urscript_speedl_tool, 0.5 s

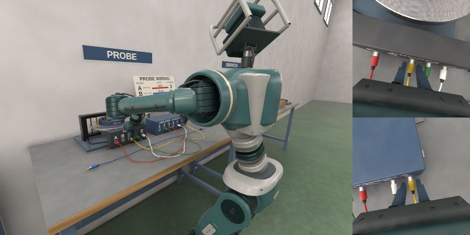R 63 388 1275, -30 91 30, 72 0 70, 26. L -269 385 955, -29 91 30, 72 0 69, 26. Base. Camera 436, 0 26 97, 100 -1 0

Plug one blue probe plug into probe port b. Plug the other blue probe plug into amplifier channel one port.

speedl(in_tool([-0.011, 0.006, -0.069, -0.08, 0.00, 0.18]), a=5) # right
rq_move(195) # right
speedl(in_tool([-0.018, -0.020, -0.097, 0.06, 0.00, -0.14]), a=5) # left
rq_move(195) # left
set_base([0.000, 0.000, 0.000])
